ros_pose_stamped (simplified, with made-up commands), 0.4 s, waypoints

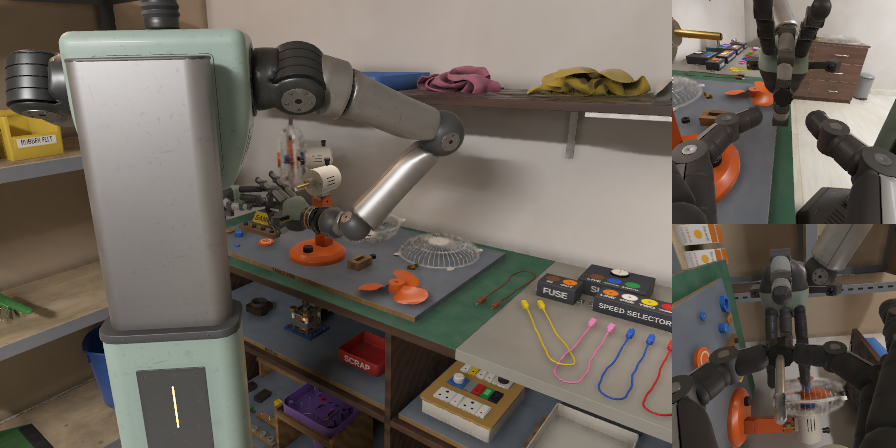R 412 -143 975, 69 72 0, 0 0 100, 16, tips 0 -20 129, 23 79 145, 0 13 130, -23 87 141. L 448 -103 975, -69 -72 0, -72 69 0, 34, tips 0 27 145, 23 -103 129, 0 -25 146, -23 -103 129. Base. Camera -948 -237 1369, 95 -6 -31, -7 -100 -2
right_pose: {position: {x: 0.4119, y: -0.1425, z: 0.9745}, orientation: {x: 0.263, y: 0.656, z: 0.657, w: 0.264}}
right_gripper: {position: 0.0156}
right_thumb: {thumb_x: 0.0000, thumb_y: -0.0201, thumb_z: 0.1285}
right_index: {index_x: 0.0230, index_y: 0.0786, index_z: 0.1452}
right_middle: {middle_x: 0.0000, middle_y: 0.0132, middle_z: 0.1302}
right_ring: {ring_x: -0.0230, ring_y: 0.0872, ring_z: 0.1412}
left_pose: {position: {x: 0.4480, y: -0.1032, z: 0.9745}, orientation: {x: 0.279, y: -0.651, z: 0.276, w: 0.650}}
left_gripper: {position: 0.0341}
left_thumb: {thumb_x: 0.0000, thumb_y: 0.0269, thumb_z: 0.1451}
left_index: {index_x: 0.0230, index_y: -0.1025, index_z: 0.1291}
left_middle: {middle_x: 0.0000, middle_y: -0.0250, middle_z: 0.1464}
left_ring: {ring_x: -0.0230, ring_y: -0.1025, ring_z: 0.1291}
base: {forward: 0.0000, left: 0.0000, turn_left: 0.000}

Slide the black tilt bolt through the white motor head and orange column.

right_pose: {position: {x: 0.4118, y: -0.1423, z: 0.9747}, orientation: {x: 0.263, y: 0.656, z: 0.656, w: 0.264}}
right_gripper: {position: 0.0006}
right_thumb: {thumb_x: 0.0000, thumb_y: -0.0078, thumb_z: 0.1232}
right_index: {index_x: 0.0230, index_y: 0.0785, index_z: 0.1452}
right_middle: {middle_x: 0.0000, middle_y: -0.0084, middle_z: 0.1152}
right_ring: {ring_x: -0.0230, ring_y: 0.0892, ring_z: 0.1404}
left_pose: {position: {x: 0.4188, y: -0.1380, z: 0.9716}, orientation: {x: 0.286, y: -0.640, z: 0.292, w: 0.651}}
left_thumb: {thumb_x: 0.0000, thumb_y: 0.0270, thumb_z: 0.1451}
left_index: {index_x: 0.0230, index_y: -0.1024, index_z: 0.1292}
left_middle: {middle_x: 0.0000, middle_y: -0.0245, middle_z: 0.1463}
left_ring: {ring_x: -0.0230, ring_y: -0.1024, ring_z: 0.1292}
base: {forward: 0.0001, left: 0.0000, turn_left: 0.000}
